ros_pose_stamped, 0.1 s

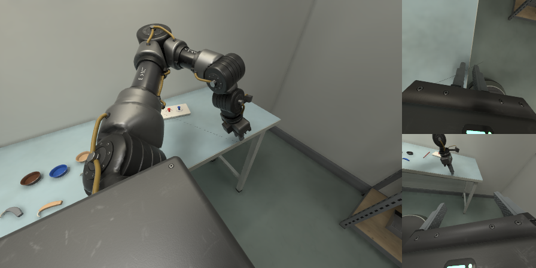R 505 -103 1032, 19 91 -38, 90 0 43, 110. L 460 349 834, 41 -3 -91, -7 -100 0, 18. Camera 95 70 1246, 40 61 -68, 84 -54 0
right_pose: {position: {x: 0.5049, y: -0.1035, z: 1.0317}, orientation: {x: -0.499, y: -0.664, z: -0.503, w: 0.237}}
right_gripper: {position: 0.1100}
left_pose: {position: {x: 0.4602, y: 0.3485, z: 0.8337}, orientation: {x: 0.978, y: -0.034, z: 0.207, w: 0.008}}
left_gripper: {position: 0.0178}

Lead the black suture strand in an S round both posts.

right_pose: {position: {x: 0.5047, y: -0.1037, z: 1.0317}, orientation: {x: -0.499, y: -0.664, z: -0.503, w: 0.237}}
left_pose: {position: {x: 0.4649, y: 0.3417, z: 0.8365}, orientation: {x: 0.970, y: -0.119, z: 0.210, w: 0.028}}
left_gripper: {position: 0.0238}
